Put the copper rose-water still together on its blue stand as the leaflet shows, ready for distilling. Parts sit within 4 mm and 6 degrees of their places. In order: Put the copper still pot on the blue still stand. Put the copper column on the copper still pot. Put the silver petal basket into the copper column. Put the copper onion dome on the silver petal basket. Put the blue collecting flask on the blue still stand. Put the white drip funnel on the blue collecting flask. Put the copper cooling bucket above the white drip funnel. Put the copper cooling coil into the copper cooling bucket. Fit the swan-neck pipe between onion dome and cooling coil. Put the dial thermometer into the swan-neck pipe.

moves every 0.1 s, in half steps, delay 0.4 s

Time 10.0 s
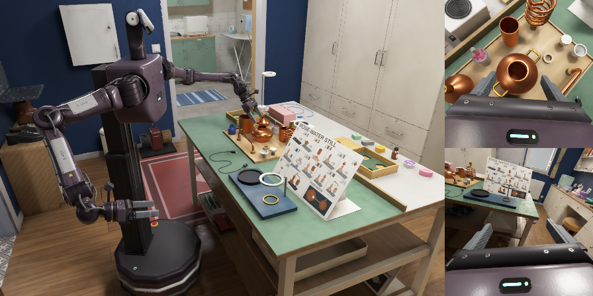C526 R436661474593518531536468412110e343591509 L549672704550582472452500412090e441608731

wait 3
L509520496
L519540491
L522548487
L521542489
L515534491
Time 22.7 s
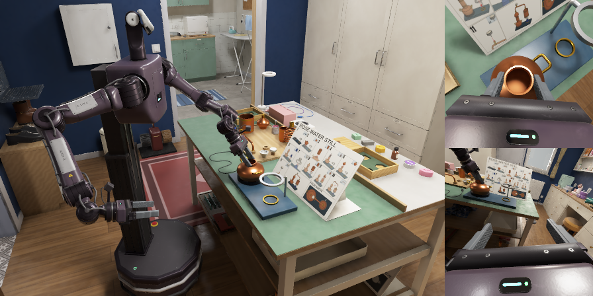C526 R436661473593518531536468412110e343591510 L529678580554582481468500405059e469630670

hold
L488478507
L481458518
L492452546499498498500
L506458572499496498500
L520466588500494500500e480514538
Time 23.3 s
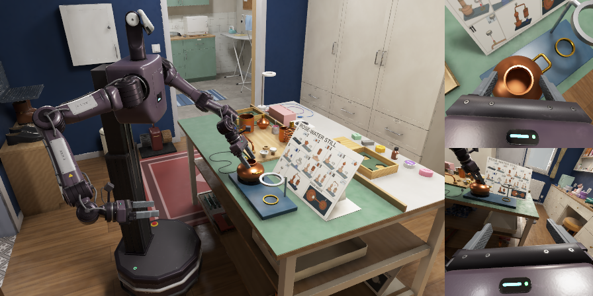C526 R436661473593518531536468412110e343591510 L528678580554582482468500405084e469631671

L528474596500492500500e481510541
L532480597501490498500e487500550
L535484596501490498500
L537488596501490498500
L539490597499490498500
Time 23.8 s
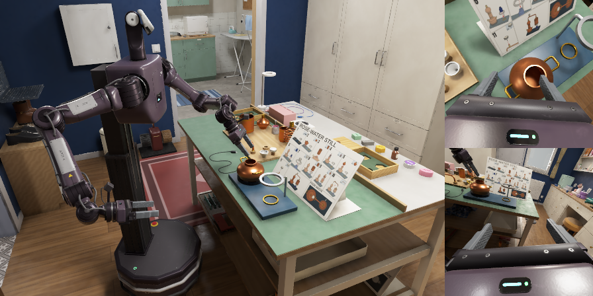C526 R436661474593518531536468412110e343591510 L530667596556581483471499404084e464634681

L539492597499492498500
L539492597501492498500
L539494595501490498500e486484546
L542496594499490498500e485484542
L542498594499492498500e485480540
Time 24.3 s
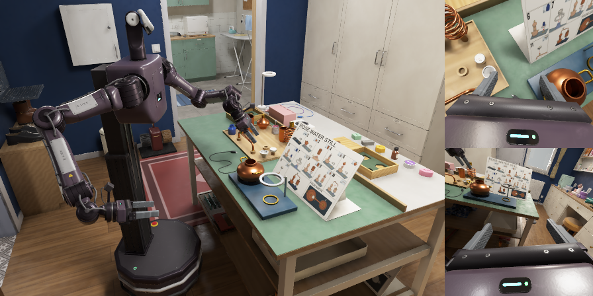C526 R436661473593518532536468412110e343591510 L540664623559580488480499402084e461630698

L543500596501492498500
L543502596501490498500
L544502592499490496500
L544504592499492496500
L546508593501492498500
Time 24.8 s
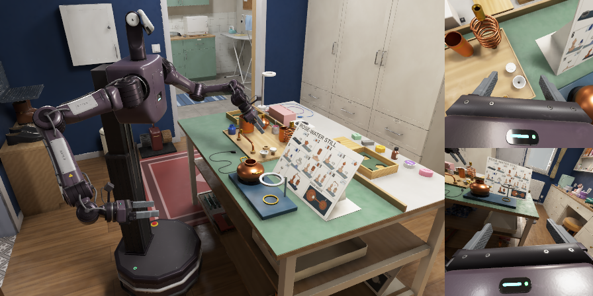C526 R436661473593518532536468412110e343591510 L552663649561579492488499401084e457624710

L548510591501490498500
L549514587501490498500
L549520583501492498500
L547526574501494498500
L538528551
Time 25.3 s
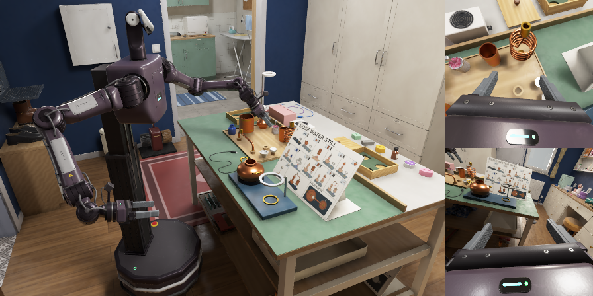C526 R436661474593518531536468412110e343591509 L566665675563578498497500400084e456619715

L526526527501498498500
L512516509
hold
hold
hold
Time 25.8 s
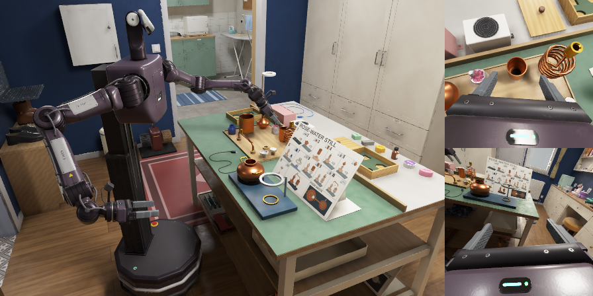C526 R436661474593518531536468412110e343591510 L579671694564577501502500400084e460617712

L515520500
L530544497
L534554497
L531552500
L524540502
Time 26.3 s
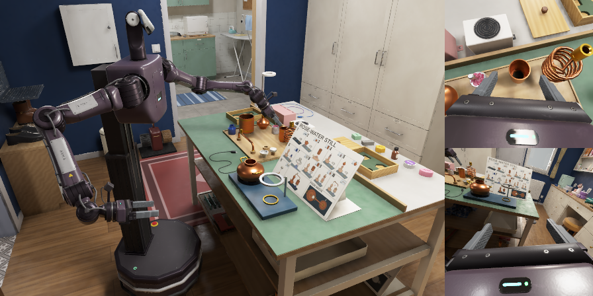C526 R436661474593518531536468412110e343591510 L580673694564577502503500400084e462617710

L516524502
L506510502
hold
hold
L496500501498500499461
